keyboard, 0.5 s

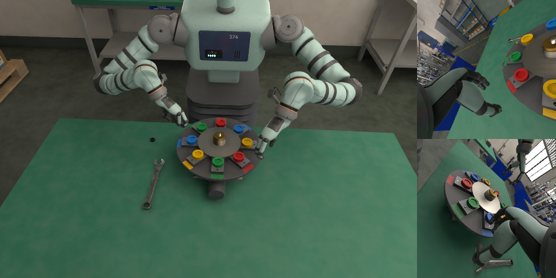R -120 694 777, 1 100 -1, 81 -1 -59, 33, tips 12 8 91, 13 70 92, 6 37 62. L 170 648 609, 0 100 0, 66 0 75, 48, tips 13 -9 105, 17 -70 105, 4 -69 105. Base. Camera 822, 0 70 71, 100 1 0

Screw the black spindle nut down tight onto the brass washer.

R> a84 f73 w35 q11 L> x1
